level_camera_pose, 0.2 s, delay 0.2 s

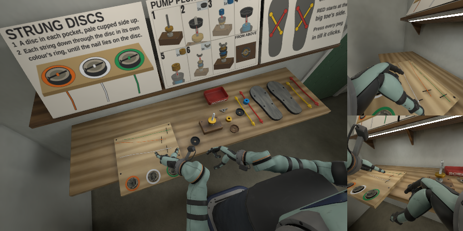R 141 739 230, -71 65 -28, -36 0 93, 39, tips 13 4 105, 12 75 105, 5 37 62. L -63 713 264, -13 64 76, 99 0 17, 60, tips 13 10 103, 13 -89 103, 5 -36 62. Base. Camera 802, -4 84 54, 100 4 0
R535685308429565472464500593039t500500500i500500500m500500500 L484678316487564576599500517060t500500500i500500500m500500500 B500500500

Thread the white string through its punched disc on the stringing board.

Ri501500500m500499500 L484682317487564576599500517046t500490498i500513495m500500499
